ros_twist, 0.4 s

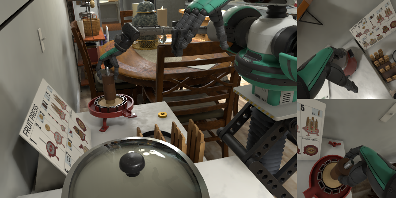R 591 -304 215, 8 15 -99, 87 -49 0, 51, tips 15 12 124, 24 78 125, 6 78 125, -10 42 56, -22 42 51. L 407 251 454, 0 0 -100, -100 0 0, 96, tips 15 12 123, 21 -106 124, 4 -106 125, -13 -107 122, -28 -104 102. Base. Camera 649 781 591, -20 -89 -42, -97 23 -3

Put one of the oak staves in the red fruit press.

right_twist: {linear: {x: -0.013, y: -0.013, z: 0.119}, angular: {x: -0.01, y: 0.01, z: 0.02}}
right_gripper: {position: 0.034}
right_thumb: {thumb_x: 0.000, thumb_y: 0.027, thumb_z: 0.000}
right_index: {index_x: -0.002, index_y: -0.025, index_z: 0.000}
right_middle: {middle_x: 0.000, middle_y: -0.021, middle_z: 0.001}
right_ring: {ring_x: 0.000, ring_y: -0.005, ring_z: 0.025}
right_little: {little_x: 0.002, little_y: -0.008, little_z: 0.023}
left_twist: {linear: {x: 0.000, y: 0.000, z: 0.000}, angular: {x: 0.00, y: 0.00, z: 0.00}}
left_gripper: {position: 0.096}
left_thumb: {thumb_x: 0.000, thumb_y: 0.000, thumb_z: 0.000}
left_index: {index_x: 0.000, index_y: 0.000, index_z: 0.000}
left_middle: {middle_x: 0.000, middle_y: 0.000, middle_z: 0.000}
left_ring: {ring_x: 0.000, ring_y: 0.000, ring_z: 0.000}
left_little: {little_x: 0.000, little_y: 0.000, little_z: 0.000}
cmd_vel: {linear: {x: 0.000, y: 0.000}, angular: {z: 0.000}}
